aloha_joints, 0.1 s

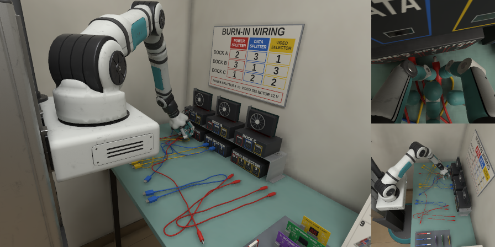R joints -44 64 86 -69 27 -99, 603 378 823, 52 -9 -85, -78 -45 -43, 20, tips 0 -5 140, 18 4 141, 16 22 108, 12 -17 93, -25 -8 108. Torso joints 780. Base. Camera -40 -470 1305, 55 75 -36, 82 -58 6
[-0.772, 1.116, 1.494, -1.213, 0.479, -1.725, 0.12, 0.000, -0.005, 0.140, 0.018, 0.004, 0.141, 0.016, 0.022, 0.108, 0.012, -0.017, 0.093, -0.025, -0.008, 0.108, 0.780, 0.000, 0.000, 0.000]

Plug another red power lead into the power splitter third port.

[-0.770, 1.130, 1.472, -1.196, 0.483, -1.742, 0.12, 0.000, 0.003, 0.133, 0.003, -0.007, 0.135, 0.016, 0.022, 0.108, 0.012, -0.017, 0.093, -0.026, -0.009, 0.109, 0.780, 0.000, 0.000, 0.000]
